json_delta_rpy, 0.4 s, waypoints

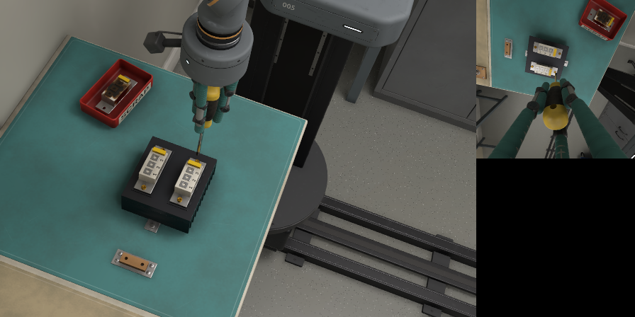R 482 -75 1055, -2 0 -100, -54 -84 1, 29. Base. Camera 1113 77 1915, -55 -7 -83, -33 93 14

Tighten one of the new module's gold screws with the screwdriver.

{"arm": {"position": {"x": 0.0, "y": -0.7, "z": -6.5}, "rotation": {"roll": 0.3, "pitch": -0.4, "yaw": 1.4}, "grip": 0.16}, "base": {"forward": 0.1, "left": 0.0, "turn_left": 0.0}}
